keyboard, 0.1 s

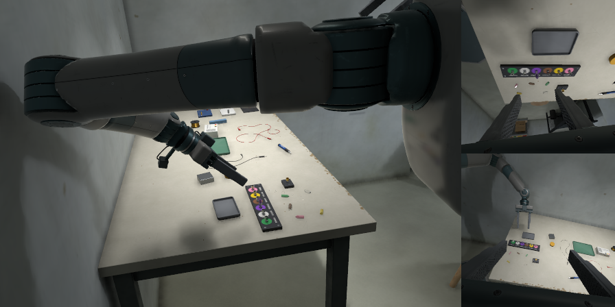R 399 76 1064, -81 58 -10, -16 -6 98, 128. L -23 456 906, 65 72 25, -36 0 93, 70. Camera 594, -3 39 92, 100 9 0

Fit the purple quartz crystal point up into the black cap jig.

esc
